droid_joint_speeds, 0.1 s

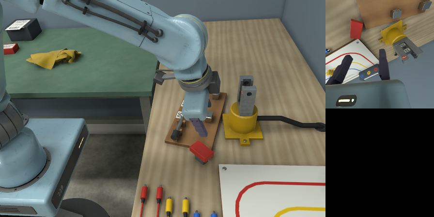R joints 26 26 33 103 -13 46 1, 587 35 973, 26 24 -94, 14 95 28, 66. Torso joints 437. Base. Camera 561 -437 1365, -12 76 -64, 99 9 -9

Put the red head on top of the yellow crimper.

[0.55, -0.03, 0.47, 0.34, 0.11, -0.35, -0.74, 0.08, 0.005, 0.000, 0.000, 0.00]
